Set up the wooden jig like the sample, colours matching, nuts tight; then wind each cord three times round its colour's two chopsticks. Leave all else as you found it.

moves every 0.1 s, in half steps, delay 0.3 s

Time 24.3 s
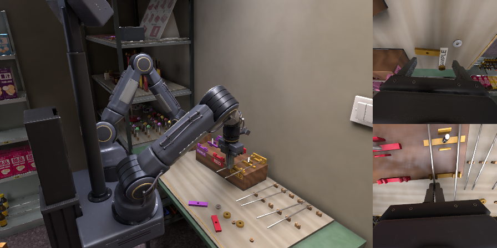C522 R541654500500600501558500418004e519559433 L474665569482591539409500458092e444545538

L513514513506500501500
L519526519507500503500
R500498500 L521532522507500503500
R500486500500502500500 L514536517
R501474497500506500509 L502534511
R506470491500518500500 L498522504
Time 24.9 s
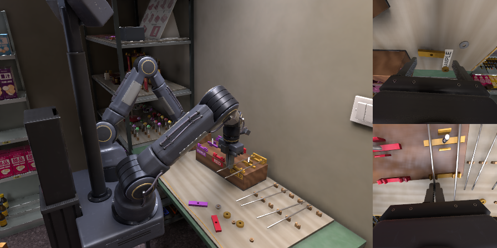C522 R541654499500600501558500418014e519559433 L477670573481589542409500458092e451549538

R515474483500534500500 L498512501
R530482473500556500500
R540490467500572500500 L499500498500500500460
R547494462498584501500 L499498498500500500460
R548496459498590501500 L499498498500500500460
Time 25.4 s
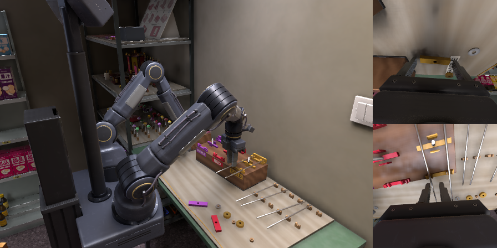C522 R545649497500600501537501407023e517556431 L478676574481588543409500458092e456553539

R549494458500590500500
R549494458500590500500
R550492460500590500500 L497498499502502499460
R550494460500592500500 L497500499500502500490
R549494458499592498500 L499500498500500500490
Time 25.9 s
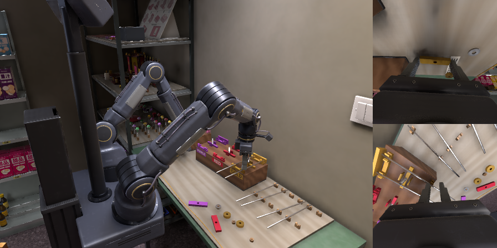C522 R558647487499600501462500408023e516555429 L478675574480588543409500458077e456553539

R548494459498590501500 L499500498500498500490
R549494461498590501500
R550494460500590500500
R550494460499590498500
R549494461499590498500
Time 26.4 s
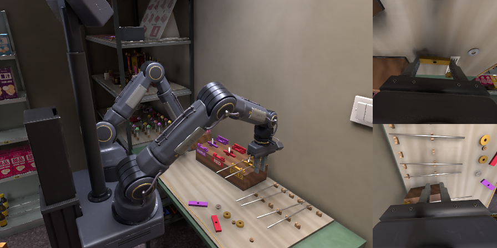C522 R572646476499600500404499472023e517556429 L478675574480588543409500458077e456553538

R549494461500590500500
R549494458500590500500
R551494457500592500500
R548494459500588500500
R544496464499582498500
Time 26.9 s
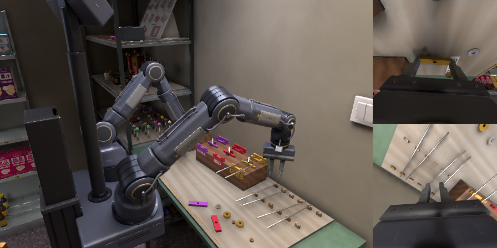C522 R584645466500600501410499543023e519559431 L478675574480588543409500458077e456553538

R537500469499572498500
R528520477500554500500
R518542484500534500500
R507560493500516500500
R499558498
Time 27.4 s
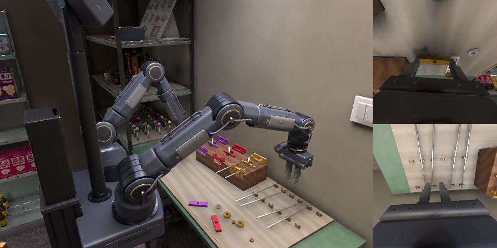C522 R596647457500600500459499591023e524565433 L478675574480588543409500458077e456553538

R497546499
R497528499
hold
R498502501
hold
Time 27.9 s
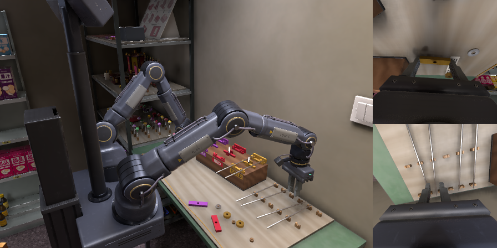C522 R596659457500600500463499593023e527571433 L478675574480588543409500458077e456553538

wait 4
R496496501
hold
hold
hold
L498488501
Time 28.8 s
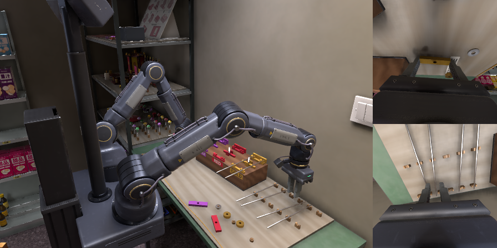C522 R596659457500600501463499593023e527571434 L478675574480588543409500458077e456553538

L497472499
L501446494500504500500
L507428486498506501500
L522428464496514501500
L538438442493524500500
L554456417491536501500e480482484
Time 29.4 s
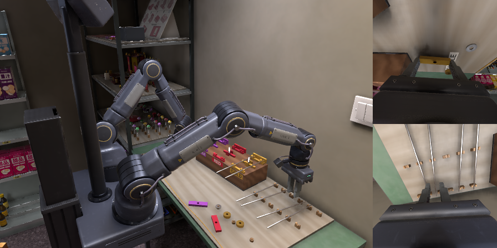C522 R596659457500600500463499593023e527571434 L478668573481588543408500460077e449548537

L566464400490542499500e491488482
L570468392492546498500
L574468390492546498500
L579470398493548497500
L591470405493550497500
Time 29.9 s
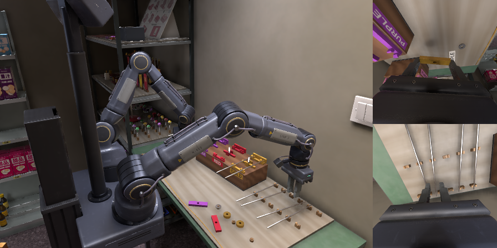C522 R596659457500600500463500593023e527571434 L493654551495591540400498491077e444542532

L601472417496550498500
L611472425498550497500
L617472438501548494500
L620472446503548493500e551534491
L622472449505548492500e554540491
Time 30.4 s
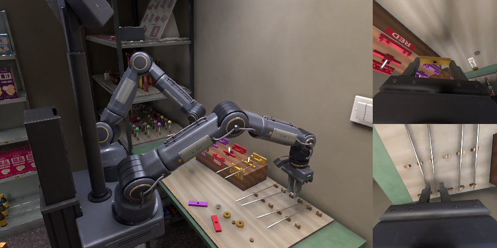C522 R596659457500600500463499593023e527571434 L518647528512593535406500534077e451544526

L620474450506546494500
L617474452507544493500
L608476456507542493500
L585480466507534493500
L565486475506526494500
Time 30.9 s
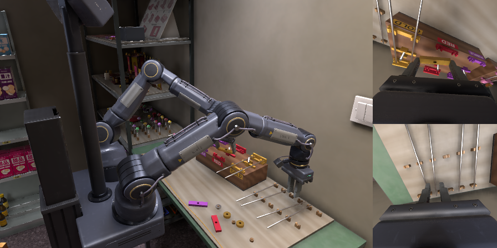C522 R596659457500600500463499593023e527571434 L546641516528591530425501566077e464554522

L538502485504514495500
L517518494503508498500
L504524499
L498520501
hold
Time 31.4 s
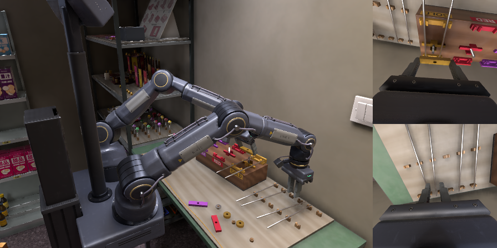C522 R596659457500600501463499593023e527571434 L564639508538588527442500582077e471562518

hold
hold
hold
hold
hold
hold
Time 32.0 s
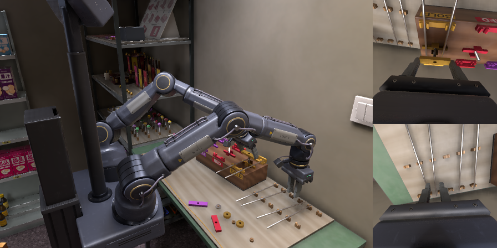C522 R596659457500600501463499593023e527571434 L564642508539588527443500582077e472563518

L497498502
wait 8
R498512501 L498498501499498498500
R498528501 L500500500
R500550500 L500502500500498500500
R500560500499498498500 L500504500500496500500
R498558501 L500504500
R498544501 L498508501
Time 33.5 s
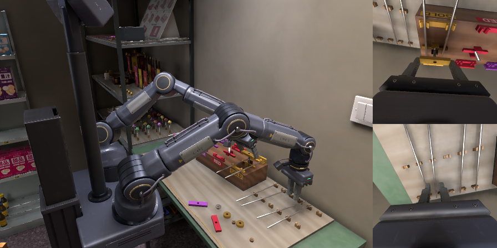C522 R597665457500600501463499593023e528574434 L564643508539588527442500581077e472563517

R498528501 L496512501
R497514499 L496518501
L498522501
R497498499500500500477 L498524501
L497522502
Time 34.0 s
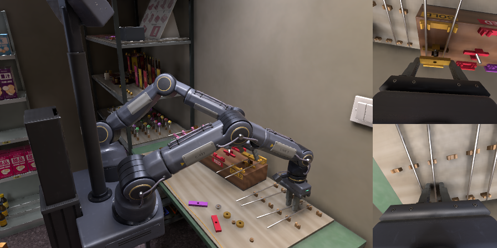C522 R597675457500600500462500593023e531579435 L565645508538588528441500581077e473564517

L497518502
R497498502
L497502499
hold
hold
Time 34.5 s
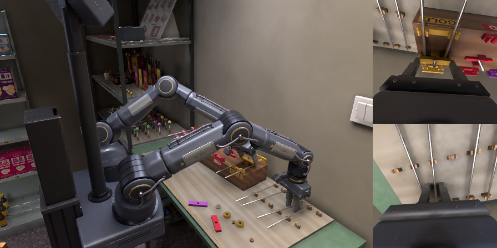C522 R597675457500600500462500593011e531579435 L565651508538588528441500581077e475566516

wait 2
R498484501 L498498501500500500510
R498468501
R498438501
R497414499 L497496502
R497386499 L496484501
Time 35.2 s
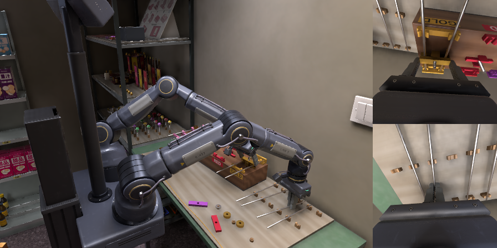C522 R597673457500600500462500593004e530578435 L565651508538588528441500581077e475567516

R494376502500498500500 L491474501501504502460
R488384510500490500500 L475468509502512506460
R477410520498478501500 L454472521505522511460
R460448538498460501500 L430480531509536518500e459462555
R446476549500442500500 L407486537513550523500e450460566
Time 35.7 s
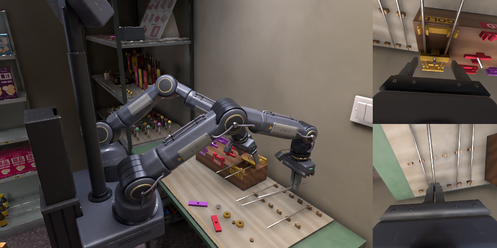C522 R596646458501600500460500592004e524566433 L563647509537589527444499583087e473564518

R432494564500426500500 L387488547514562529460
R423500572500416500500 L374488551514570532463
R417504578500412500500 L369488555512574533500
R417504578500410500500 L366488554511574531500
R417502578500410500500 L369488555509574528500
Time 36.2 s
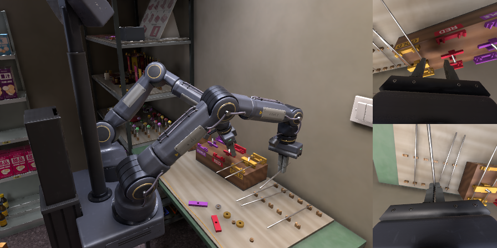C522 R583640471500600500419500558004e517557434 L539643519530593521488482598038e457552534

R417502578501410502500 L366488554507576529500
R419504577501410502500 L369488555506578527500
R419504577500410500500 L367486553503580527500
R417504578500410500500 L366486554501580523500
R417502578500408500500 L366486554498580523500
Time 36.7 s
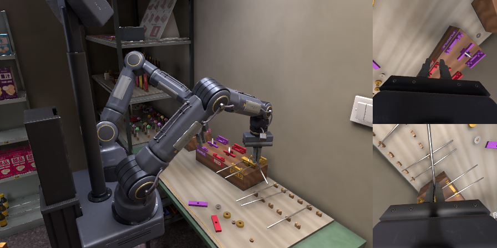C522 R560641493500600500403500474004e512553437 L503640534516598512561481577024e432544549

R419504577501408502500 L372488552497576521500
R419502574503412501500 L385488547495570518500
R419504574502412499500 L403490537494558513500
R419502577502410499500 L420490531495548510500
R420504576500412500500 L448494519497534507500
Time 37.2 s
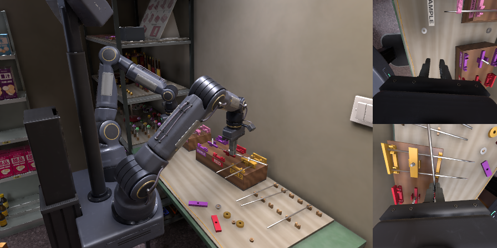C522 R541642511500600500445500417004e511554444 L474637546505600504596494527024e403538548

R420504576500410500500 L467496512499522506500
R423504572500414500500 L483498504499510503500
R430502565501422502500
R443502552501436502500 L499498498
R455504541502450499500
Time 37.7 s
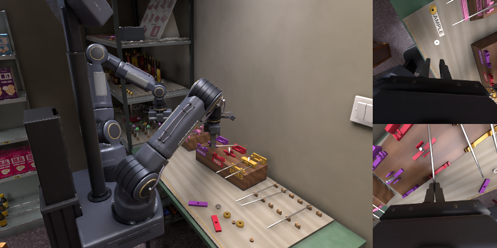C522 R521643531500600500521500402004e509559457 L461636551500600500600500500024e395536541

R473514525502468499500
R486524512502484499500
R494526502501494502500
R496520498
R501510497500500500500
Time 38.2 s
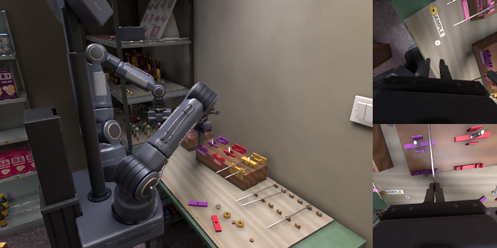C522 R511647540500600500557500418004e508564465 L461636551500600500600500501024e395536541

hold
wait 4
R499498496 L501498494
R501498494
hold
hold
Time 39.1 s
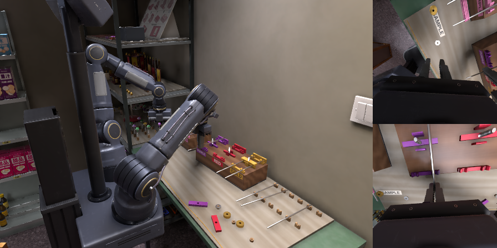C522 R511649540500600500557500418004e508565466 L461636551500600500600500501024e395536541

hold
R501504497
R501510497
R502516496
R502518496
R503516498
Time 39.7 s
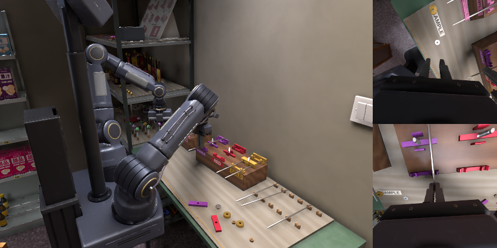C522 R511650540500600500557500418004e508566466 L461636551500600500600500501024e395536541

R502512499
R503508501
R503504501
R503500501499500498500
R502498499
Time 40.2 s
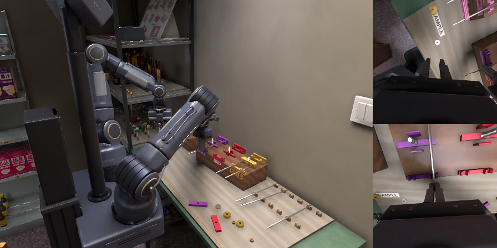C522 R512654540500600500557500418004e509568467 L461636551500600500600500501024e395536541

hold
hold
R501498497502500499510
hold
hold
R499498498500500500500
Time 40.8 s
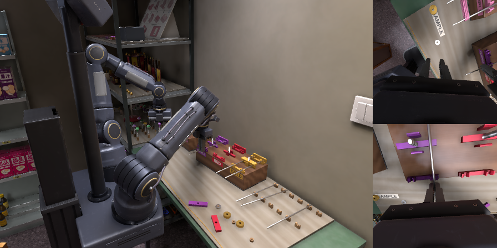C522 R512655540500600499558499418004e509568467 L461636551500600500600500501024e395536541

hold
hold
hold
R501498497
hold
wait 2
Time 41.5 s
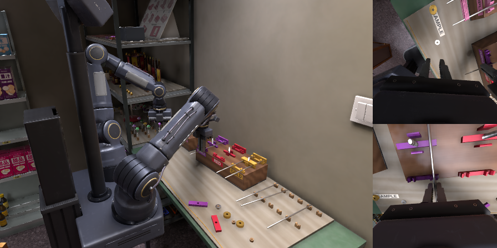C522 R512655540500600500558500418014e509568467 L461636551500600500600500501024e395536541

hold
R499492498
R499478498
R502456496500502500500
R505434490500508500500
R517432475500520500509 L503500493500502500500
R531446456502536499500 L512500485500504500500
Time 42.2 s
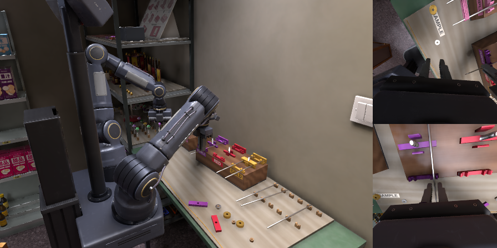C522 R513650540500600500557499418014e508566466 L461636551500600500600500501024e395536541

R548470435500554500500 L527500473500510500500
R564486418500570500500 L545502456500516500500
R575494403500582500500 L564506437500522500500e559526554
R579494398500588500500 L580506422500528500500
R580494395500590500500 L590506415502530499500
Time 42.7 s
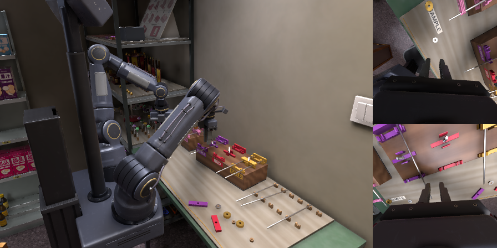C522 R524639525500600500516500401023e509557454 L468637545500600500600500492024e399537545

R580494395500592500500 L594508410502532499500
R582496392500594500500 L596508406500534500500
R582496394500592500500 L596508406499534498500
R582494394499592498500 L596508409499534498500
R580494395499592498500 L596508409499532498500
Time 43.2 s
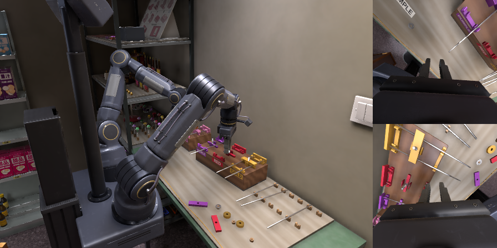C522 R543638502500600500446500416023e509550437 L489638525499600501595501468024e426547556

R580494395500590500500 L594508410500532500500
R580496395500590500500 L594508410499532498500
R580494395500592500500 L596508409499534498500
R580494395499592498500 L597508411499534498500e594560432
R582494394499592498500 L597508411499534498500e589564420
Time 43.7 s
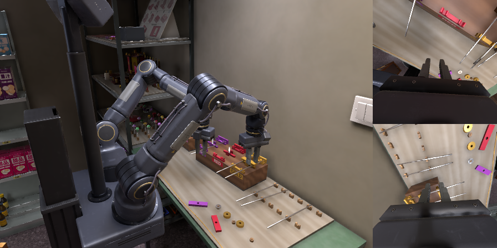C522 R565637475500600500402500482023e510549427 L515641502499600500581501442024e456558547

R580496395500592500500 L595508412501532497500e580564410
R578496399500590500500 L592506414501532497500
R572496405500584500500 L583508422499530498500
R564496418499574498500 L566520440499524498500
R550494434499560498500 L543540463499514498500
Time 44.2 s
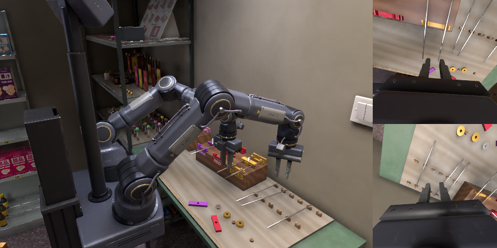C522 R586636448500600500420500560023e515554422 L539643479499600500561501421024e477574525

R536494453500544500500 L522554483501508497500
R523496469500528500500 L508560495
R511498483500514500500 L502550499
R501498494499506498500 L498532501
L497516502
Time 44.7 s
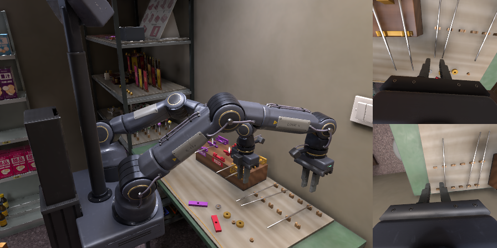C522 R599636432500600500458500591023e522562421 L550656469500600501550501413024e485586511

hold
L497500502
hold
hold
hold
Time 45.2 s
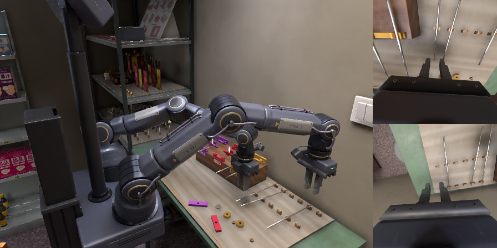C522 R599636431500600500460501592023e522562421 L550659469500600500550500413024e485588512

hold
R497496502 L497498502
R496496505 L496498505
hold
L497498502
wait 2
L497512499
L497526499
L496548501498500501500
L496560501
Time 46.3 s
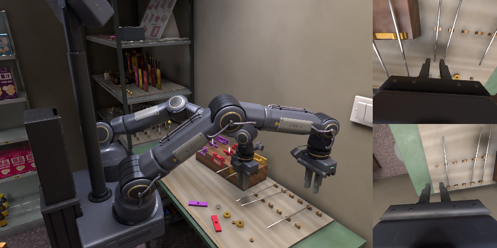C522 R599636432500600500460501592023e522562421 L550660469500600500550500413024e485588512

L496560501
L497544499e507532500
L498528501
L498512501
hold
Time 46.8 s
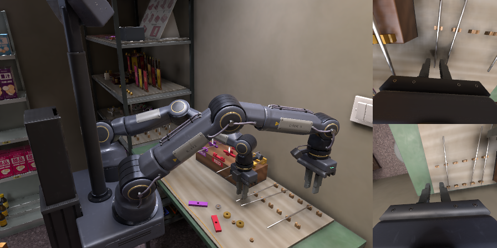C522 R599636432500600500460500592023e522562421 L550673469499600500550500413024e487595512

hold
L497498499500500500477
hold
hold
hold
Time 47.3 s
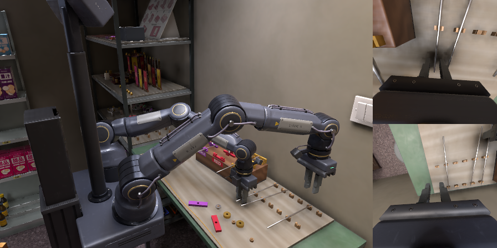C522 R599636432500600500460501592023e522562421 L550675469500600500550500413024e487596512

R496498501 L497498502
hold
hold
hold
hold
hold
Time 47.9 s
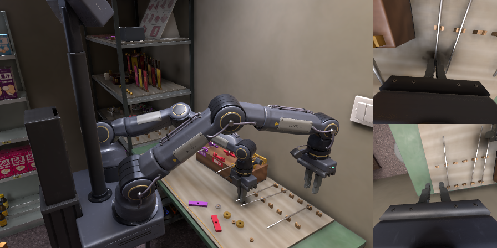C522 R599636432500600500460501592023e522562421 L550675469499600500550500413005e487596512

L498486501
L498468501
L497440499
R497498502 L497416499
R493502512 L497390502
R489508524 L497378502500498500500
R481516548 L495386510500490500500
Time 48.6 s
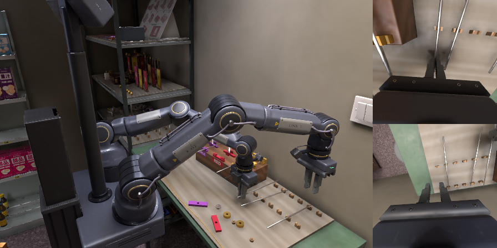C522 R599636432500600500460501592023e522562421 L550667469500600500550500413005e486591512

R475524569500500500500 L492412524500478500500
R469536595 L490444547500460500500e485470531
R464542609 L486470566500442500500e483474551
R461546616 L482490583500426500500e480476565
R462544613 L479496592502416499500e474474567
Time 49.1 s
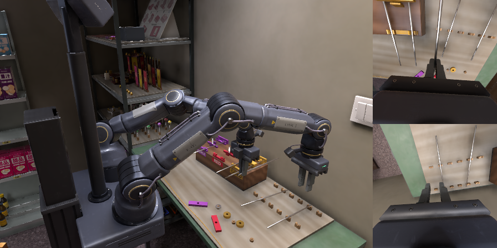C522 R595640443500600500460500592023e521561427 L549641472500600500559500419005e481579514

R465538599 L480498597502412499500
R468534583 L479498600500410500500
R481532551 L480498597500412500500
R490534528 L480498597500410500500
R497528509 L478498595501412502500
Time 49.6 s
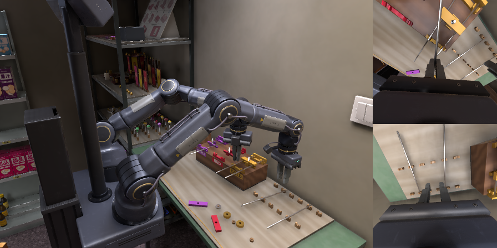C522 R586652472500600499460501592023e521564440 L545639497500600500599500483005e474571531

R497520502 L480498597500412500500
L480500597500412500500
R497502499 L481498599500410500500e472490537
L480498594501412502500e476494532
L480498597502410499500e476494530
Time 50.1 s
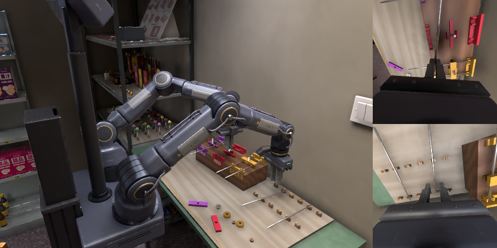C522 R585659476500600499460500592023e522566443 L540639520500600500585500552005e465565542

L480500597502412499500
L480498597500412500500
L481498596500412500500
L480498594500412500500
L481498589502418499500
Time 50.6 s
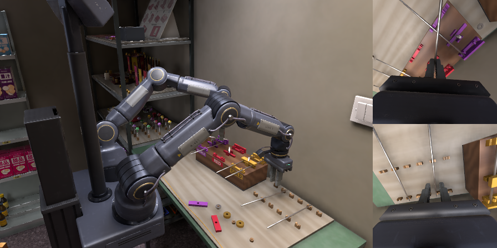C522 R585659476500600500460500592023e522566443 L536639544500600501523499597005e458563550

L484500577502428499500
L488508555502448499500
L490518540500462500500
L494536520500480500500
L495546508500492500500
